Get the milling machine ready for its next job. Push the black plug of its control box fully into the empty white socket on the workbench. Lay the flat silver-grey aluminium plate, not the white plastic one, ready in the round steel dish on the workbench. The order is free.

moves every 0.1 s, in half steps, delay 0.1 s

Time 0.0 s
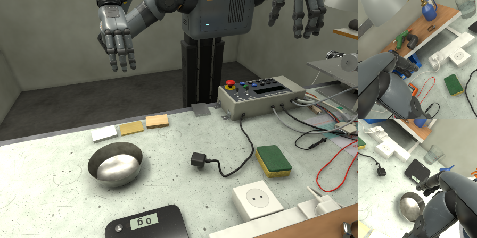C536 R460557403500600501527501404096t517487622i529606624m506607625r482607621e426567488 L565537395500600501472499596096t517513622i529394623m506393625r482393621e636506460

hold
Rm500498500
Rm500481499r501490501
Rm500456486r504458495
Ri500499500m500445464r505437468
Rm500459457r504449449
Rm500482469r501477454
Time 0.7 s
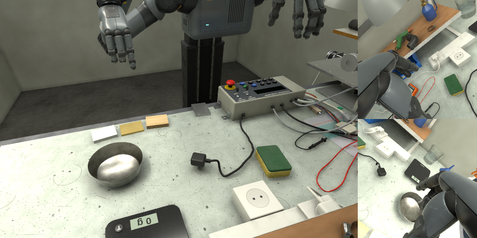C536 R460557403500600501527501404075t517487622i529605624m506553600r487551603e426567488 L565537395500600501472499596096t517513622i529394623m506393625r482393621e636506460

hold
Rm500499494r500500492
Ri500499501m500500496
R506504489498502501500t500506502i499489502m500500497
R515512468497506503500t500511502i498484502
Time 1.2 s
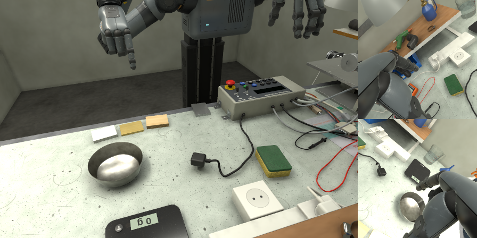C536 R460557403500600501527501404071t517487622i529604624m506544576r487540567e426567488 L565537395500600501472499596096t517513622i529394623m506393625r482393621e636506460

R531522444497512508500t500512501i499487500
R548532422495520513500t500512500i499491499
R567538416492526516500t500510500i500497500
R581540423491532519500t500505500i500497500
R583542444490536524500i500498500e511448400
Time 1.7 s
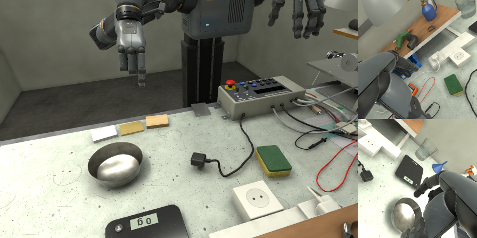C536 R471565385489599498510499401044t517505624i527587625m506544575r487540567e424559476 L565537395500600501472499596096t517513622i529394623m506393625r482393621e636506460

R579542467491538525500t500511500i499486499m500500498r500500498e536476394
R578542474494538526500t500502500i500499500m500499500r500501500e562502388
R578544463496540528500i500503500e592516377
R579548450499540529500m500500501r500500501e611518381
R576548449502532525500e597474395
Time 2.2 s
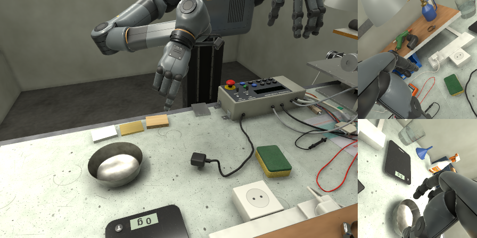C536 R492576375464593502476492403038t517509624i527584625m506543575r487541567e436554447 L565537395500600501472499596096t517513622i529394623m506393625r482393621e636506460

R569544452503526523500e578424407
R554546454503524518500e580422421
R551564451504524516500e600462437
R547576457505520513500e599508461
R529570475e561526486
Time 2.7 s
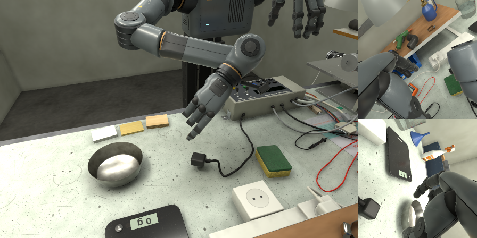C536 R508590362447584515454487412040t517508624i527585625m506544575r487540567e463543423 L565537395500600501472499596096t517513622i529394623m506393625r482393621e636506460

R510554492e522522500
R499528503499498498500e501508502
Re498504501
hold
R502502499
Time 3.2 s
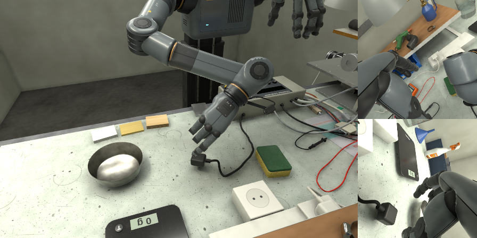C536 R510599360447583517453487413040t517508624i527585625m506544575r487540567e471546421 L564537395500600501473499596096t517513622i529394623m506393625r482393621e636506460

hold
R500506500t500505500i500495500
R499516503499498498500t500510500i499490500m500500499r500500499
R499532503t500501500i500499500r500500499
R501546502501494497500t500504500i500495500
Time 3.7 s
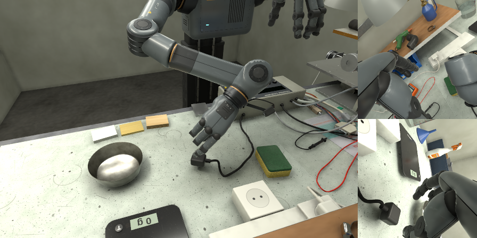C536 R510601360447583516453487412031t517514624i526578625m506544575r487540567e471547422 L565537395500600501472499596096t517513622i529394623m506393625r482393621e636506460

R503550501501494497500t500499500i500502500r500500501
R501544502m500500501r500500501
R501532502499498498500t500501500i500497500
R500520500t500503500
R500512500t501518497i499482497m500500498r500500498
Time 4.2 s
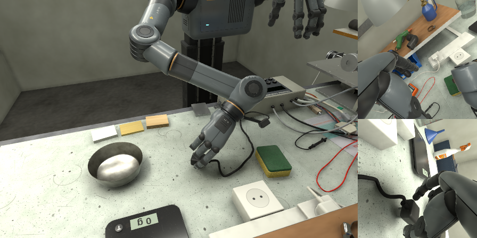C536 R510612360448584515456488411030t517514624i526578625m506544575r487540567e471552423 L565537395500600501472499596096t517513622i529394623m506393625r482393621e636506460

Rt500503500i500499500m500500499r500500499
hold
Rt500495501i501506501m500500501r500500501
Rt500497500
Rt500504500i500495500
Rt500506500
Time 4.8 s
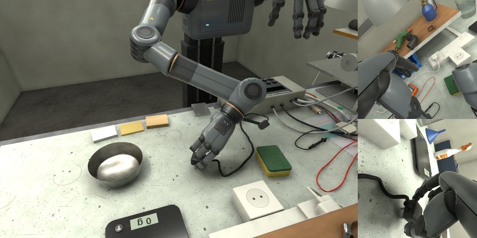C536 R510614360448584515456488411026t517517624i526576625m506544575r487540567e472553423 L565537395500600501472499596096t517513622i529394623m506393625r482393621e636506460

Rt500506500i500494500
Rt500505500i500495500
Rt500507498i499493498r500500499
Rt501516496i498484495m500500497r500500497
Rt503525492i498476491
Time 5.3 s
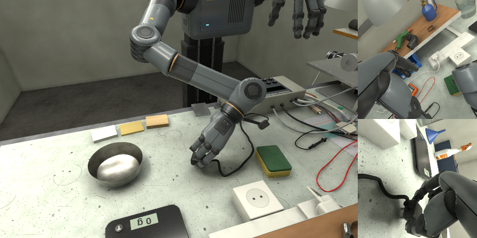C536 R510613360448584515456488411018t517522624i526570625m506544575r487540567e472553423 L565537395500600501472499596096t517513622i529394623m506393625r482393621e636506460

Rt503525492i498476491m500500497r500500497
Rt504526492i498475491m500500497r500500497
Rt505525493m500500497r500500497
Rm500500497r500500497
Rt506525493m500500497r500500497
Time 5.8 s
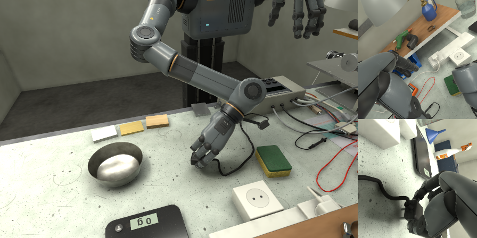C536 R510614360448584515456488411016t514524623i526569625m506544570r487540562e472553423 L565537395500600501472499596096t517513622i529394623m506393625r482393621e636506460

hold
R501492502500498500500m500500497r500501498
R505472507500490500500
R509452511498476501500t506525492m500500497r500501498e465468499
R512440514497458499500
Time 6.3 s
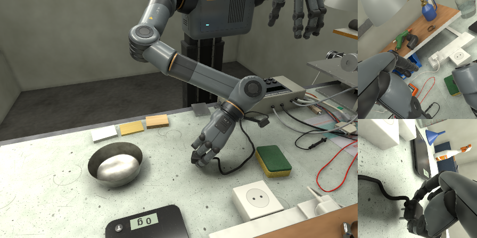C536 R511611361447584513459488410016t515524623i526569625m506544566r487541558e470552423 L565537395500600501472499596096t517513622i529394623m506393625r482393621e636506460

R516438513498446501500
R519444505498442501500t506525493m500501499r500501499
R524454495500440500500
R527464487500440500500e458458513
R529472481497442499500
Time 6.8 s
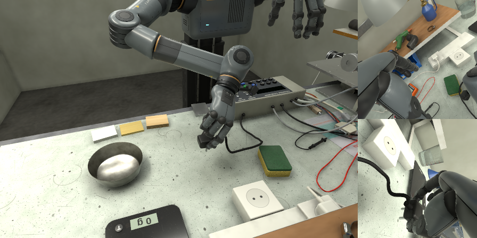C536 R515597361448584486505487401016t516524623i526569625m506545563r486542556e456541426 L565537395500600501472499596096t517513622i529394623m506393625r482393621e636506460

R527480476497442499500
R526486474499440498500
R525490470499440498500
R524494469499440498500
R523498467498440496500
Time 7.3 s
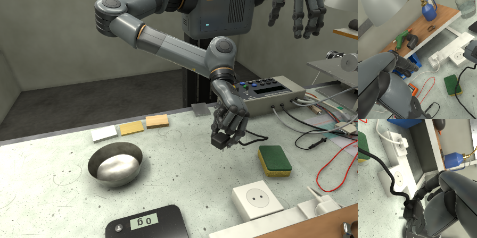C536 R524591354463584460556486419017t516524623i526569625m506545563r486543556e447534430 L565537395500600501472499596096t517513622i529394623m506393625r482393621e636506460

R525500466498440496500e488476507
R524502464501440497500e501478497
R525502461501440497500e512474488
R526504459500442496500e529456477 Le500502500
R527508461500446496500e555432464 Le500502500
